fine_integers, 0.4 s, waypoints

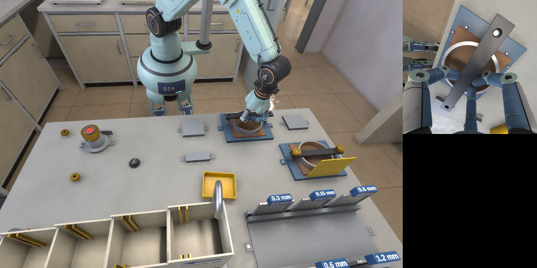R 428 268 886, -18 -1 -98, 97 -13 -18, 16, tips 0 -27 132, 8 8 129, -7 8 130. Base. Camera 929 -84 1457, -62 18 -76, 24 97 4
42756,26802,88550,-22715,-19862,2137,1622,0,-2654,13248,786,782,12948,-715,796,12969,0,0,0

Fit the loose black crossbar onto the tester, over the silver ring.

42718,26794,88362,-22712,-19860,2139,140,0,-1472,12670,-79,-81,12223,86,-80,12220,-2,0,0
